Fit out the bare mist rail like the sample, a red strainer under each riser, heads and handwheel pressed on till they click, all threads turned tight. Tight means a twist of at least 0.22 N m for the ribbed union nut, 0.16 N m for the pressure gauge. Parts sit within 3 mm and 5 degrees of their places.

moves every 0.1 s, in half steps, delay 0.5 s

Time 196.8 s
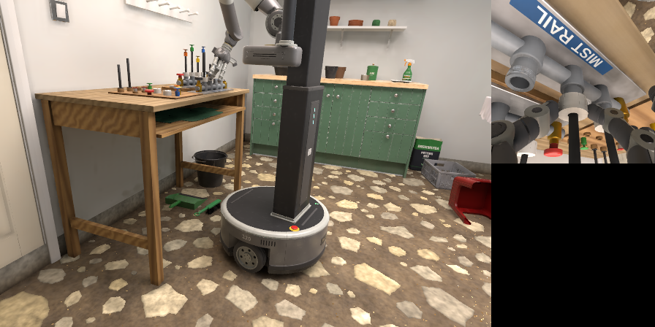C519 R451522693451586486518495402031t500472675i530599675m500526677r470598675e466390637

hold
Rt500513496m500479493
R500500500500500500500t500504499m500493498
R500500500500498500500t500499500m500501500
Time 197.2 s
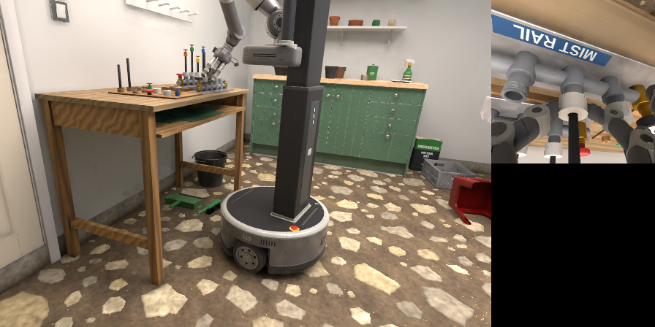C519 R451522693450586498497495400031t500472675i530598675m500526677r470595676e465390630

R500500503500482500500t500498500m500502500
R498500504500460500500t500498500m500502500
R497500506500436500500t500498500
R497500506499420499500m500501500
R495500507499414499500i500502499r500502499
R495500507500412500500t500499500i500514492m500502500r500515492
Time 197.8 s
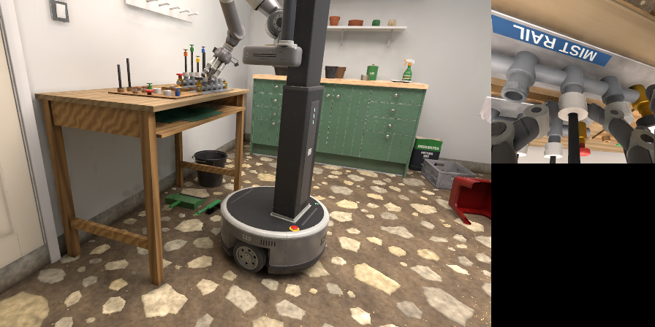C519 R451522693450586497499495400034t500470675i530598676m500527677r470595676e466390632

R494500505499410501500t500499500i500520488r500517491
R493500504497412500500i500515490r500516490
R494500503500414500500t500499500i500511492r500515490
R494500500500412500500i500509493m500501501r500512491
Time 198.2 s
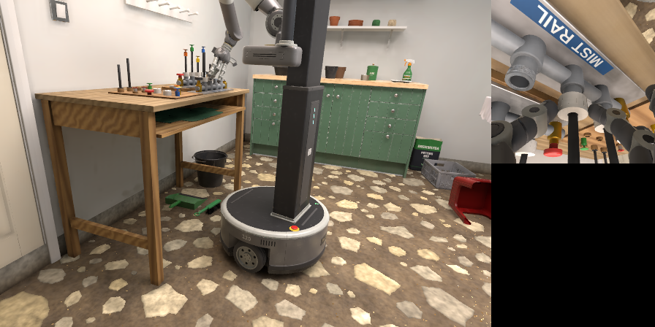C519 R450522693458587472548495413038t500468675i530598676m500529677r470595676e467391646

R493500498500412500500i500507494r500509493
R493500501501418499500i500504496e481520491
R494500500501434499500t500499501i500503497r500503497
R497500497500454500500i500505496
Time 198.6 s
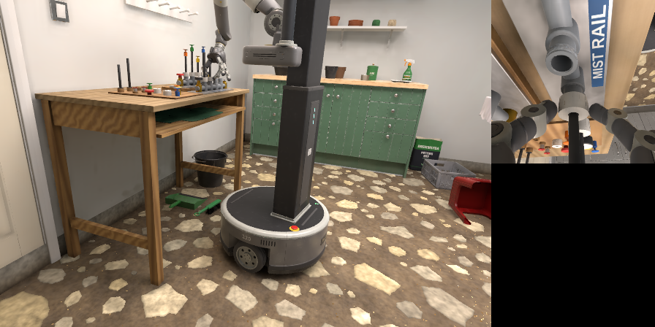C519 R450522694485586452593495463040t500467675i530615665m500531677r470613666e467396655

R500500497500478500500
R500500500500494500500r500504497
Ri500501499
Rr500503497
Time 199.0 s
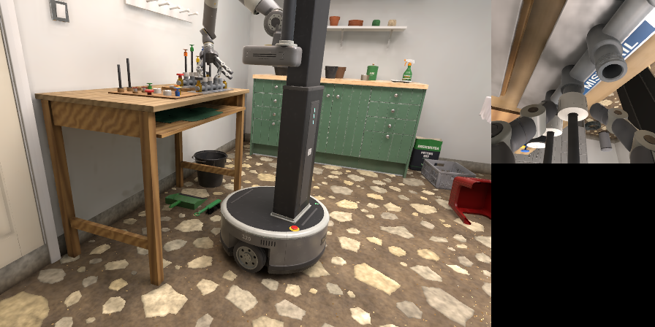C519 R449522694517587453596495527042t500467675i530620661m500532678r470623658e463400654

Rt500505500m500495500
Rt500506500m500494500
R500500500500502500500
Rt500506499i500498502m500492498r500498502
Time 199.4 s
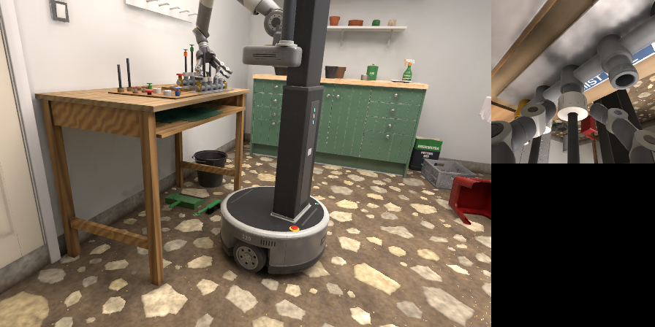C519 R449522694524587456591495542043t500466676i530625657m500532678r470623659e463400654

R500500500500504500500t500511496i500494505m500483494r500493506
R503500500500516500500t500514495i500493506m500478492
R504500502500532500500t500511496i500493506m500482494r500492506
R504498502500552500500i500492506m500483495r500492506
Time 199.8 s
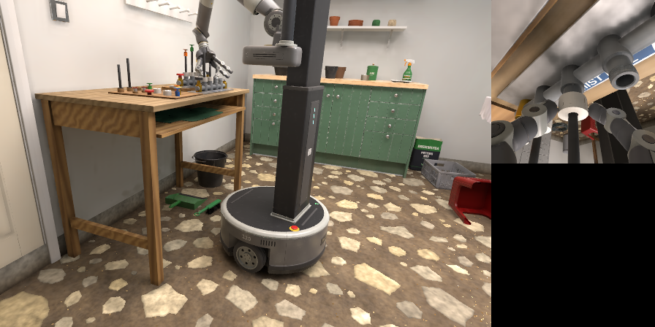C519 R449522694524587456591495541035t500470676i530625657m500528679r470625657e463400654

R506498500500568500500t500510497i500492506m500484495r500492506
R507500502500576500500i500492506r500492505
R506498500500578500500i500492505r500492505
R507498499500576500500r500492505
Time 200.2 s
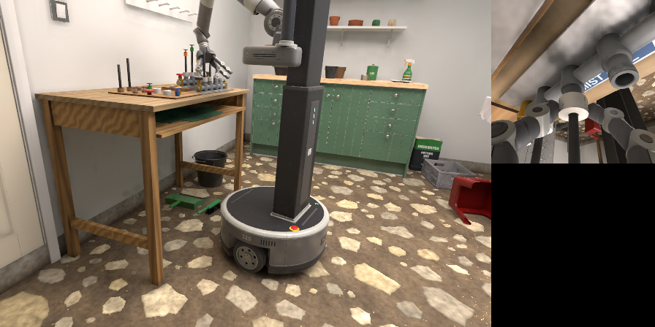C519 R449522694520587454594495532031t500472676i530619662m500526678r470619662e463400655

R507500499500576500500i500497502m500484495r500492505
R506500497500578500500i500495502r500492505
R506498495500578500500r500494503e500482459
R506498495500576500500i500497502
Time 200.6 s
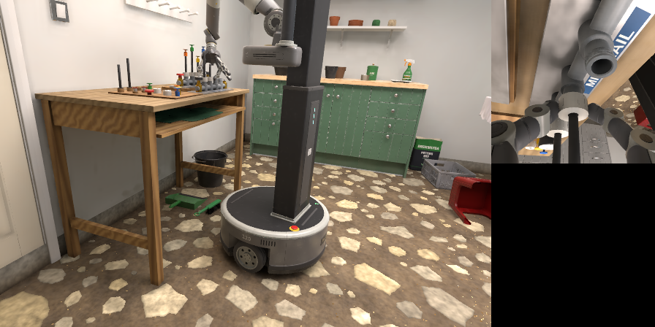C519 R449522694495587450598495481031t500472676i530611668m500526678r470609669e466396655

R503500494500576500500i500495503
R503500494500576500500r500498501
R503498494501572499500i500498501m500485495r500497501
R502498496501556499500
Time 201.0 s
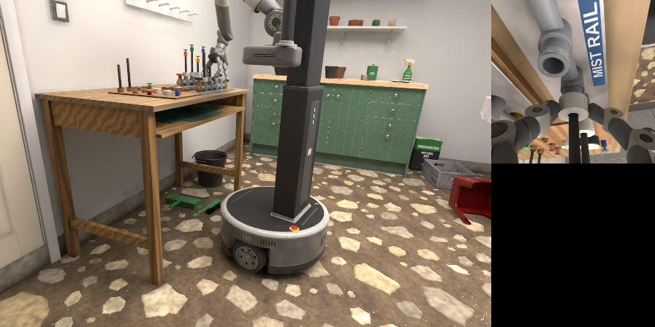C519 R450522694467586462570495428031t500472676i530603673m500526678r470600674e467392649

R502498496501536501500i500500499
R501498499501518501500
hold
Ri500497501
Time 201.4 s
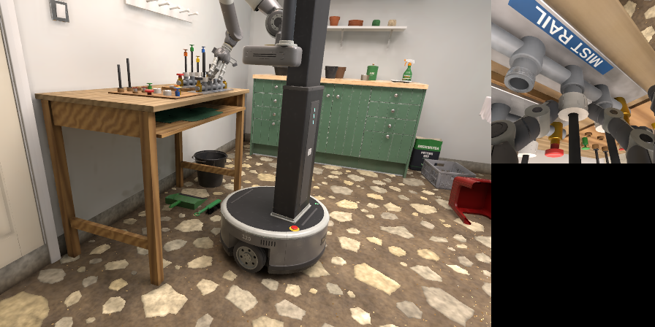C519 R451522693452586486518494402031t500472676i530598675m500526678r470597676e466390636

hold
Rt500507498i500498501m500488497
R500498500500500500500t500502499i500501500m500496499
R500500500500496500500t500499500i500502499m500501500
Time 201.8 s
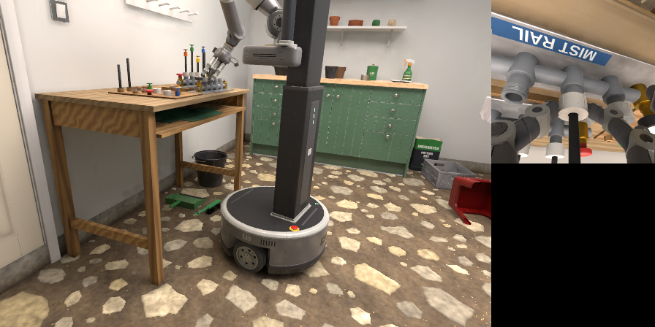C519 R451522693450586499493495400031t500472676i530598675m500526678r470594676e466390629

R500500503500480500500t500498500m500502500
R498500504500460500500t500497500m500503500
R498500507500436500500t500497500m500503500
R497500506499420499500t500497500m500503500
R497498506499412499500i500507497r500507497
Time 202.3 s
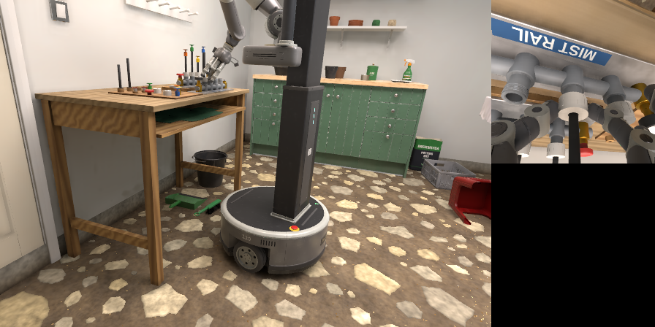C519 R451522693450586499495495400033t500470676i530597675m500527678r470594676e466390630

R495498507500410500500i500517491r500517491
R495500507500412500500i500519488r500520488e492526548
R494502503499412499500i500515490r500519487
R493502501499412499500i500511491r500515489
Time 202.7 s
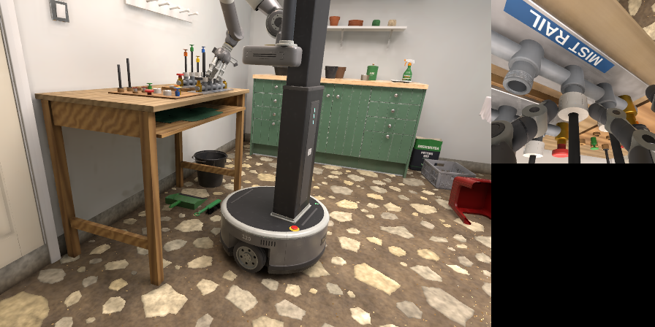C519 R450522693456587477538496408040t500467676i530597675m500531678r470594676e468390643

R493500501500412500500i500508493r500510492
R493500501500414500500
R493500498499418499500i500503497r500502498
R494500497499434499500i500503497
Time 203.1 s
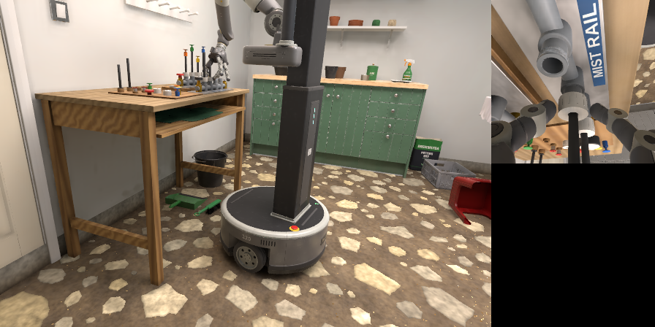C519 R450522694481587454588495454042t500466676i530616664m500532678r470614665e467395653

R496500498500454500500i500503497r500501499
R499500499500476500500i500503497
Ri500503497
R500500500500500500500
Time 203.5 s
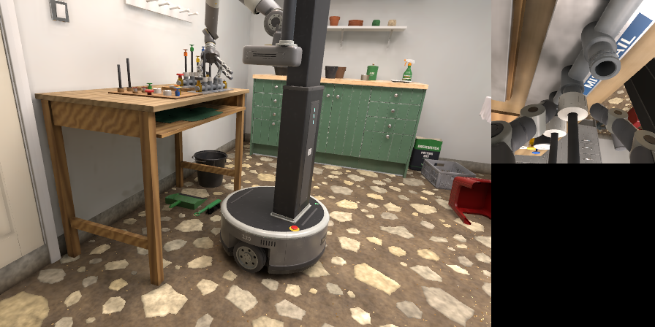C519 R449522694513586452598495519042t500466676i530619662m500532678r470623658e464399656

hold
Rt500504500i500509492m500495500
Rt500505500i500509492m500494500
Rt500505500m500494500
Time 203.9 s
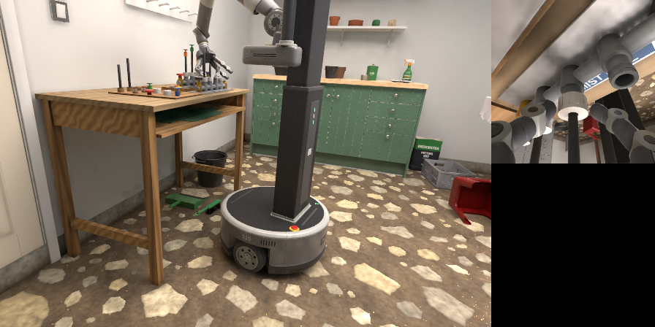C519 R449522694524586456592495540042t500466676i530616664m500532678r470624657e463400655

Rt500501500m500499500
Rt500510497i500503497m500483494r500497503
Rt500521492i500499500m500467486r500494505
R500500500500504500500t500526490i500495504m500461482r500493506
R501500501500520500500t500523491i500494504m500465484r500492506
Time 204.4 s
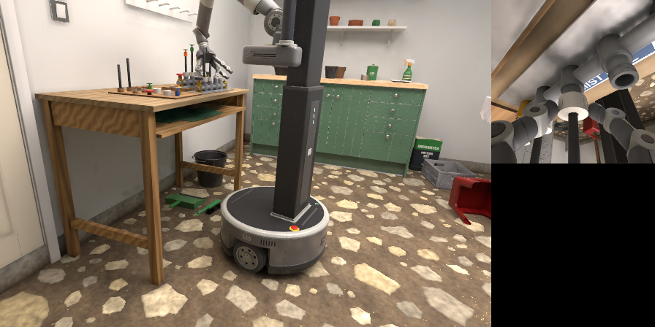C519 R449522694524586456592495540034t500470676i530620661m500528679r470624657e463400655

R504498502500540500500i500496503r500492506
R506498503500562500500t500521493i500498502m500467486r500492506
R507498502500578500500t500520493m500468486r500492505
R508498500501586501500i500500499m500468487r500492505
R507498499501588501500t500519493i500498501m500469487r500492505e510480485
